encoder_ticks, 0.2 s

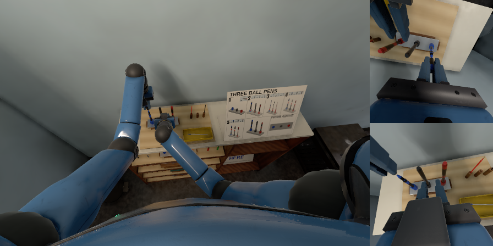R joints -38 9 92 -34 -61 44, 583 36 150, 79 0 -61, -1 -100 0, 22. L joints -9 37 72 0 -109 9, 633 125 191, 0 0 -100, 1 100 0, 12. Torso joints 808. Base. Camera 98 -9 859, 52 -7 -85, -13 -99 0
1619,2152,3098,1661,1358,2548,22,1942,2469,2870,2048,806,2148,12,808,0,0,2048

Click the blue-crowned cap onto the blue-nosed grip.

1620,2152,3098,1662,1358,2547,22,1942,2469,2869,2048,808,2148,0,808,0,0,2048
